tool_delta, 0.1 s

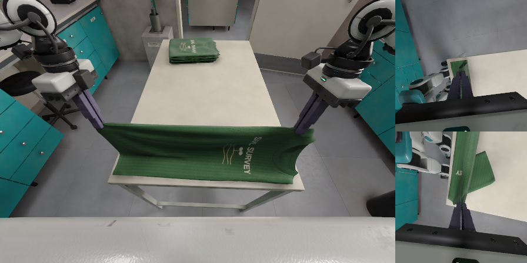R 307 345 253, -1 98 -19, 4 19 98, 4. L -305 345 274, 0 98 -18, 4 18 98, 4. Base. Head 0 55. Camera 1345, 0 82 57, 100 0 0

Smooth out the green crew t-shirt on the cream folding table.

R500512512500500500496 L499512511500500500502 B500500500
